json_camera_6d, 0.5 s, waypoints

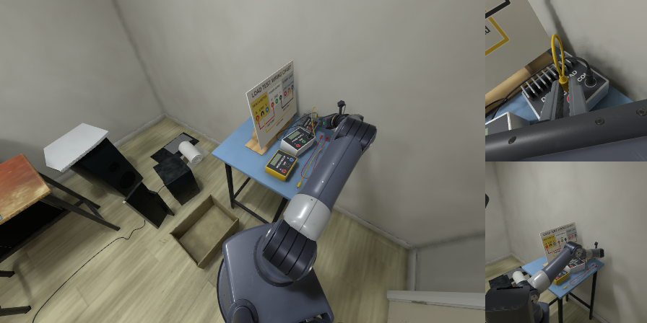R 430 -249 939, -36 -32 88, 91 -33 25, 11. Base. Camera 687, 0 -61 -79
{"arm": {"position": [0.430, -0.249, 0.939], "rotation": [-0.205, -0.888, -0.411, 0.911, -0.327, 0.253], "gripper": 0.011}, "base": [0.000, 0.000, 0.000]}

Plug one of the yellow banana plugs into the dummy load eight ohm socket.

{"arm": {"position": [0.431, -0.241, 0.947], "rotation": [-0.204, -0.888, -0.411, 0.911, -0.327, 0.253], "gripper": 0.000}, "base": [0.000, 0.000, 0.000]}
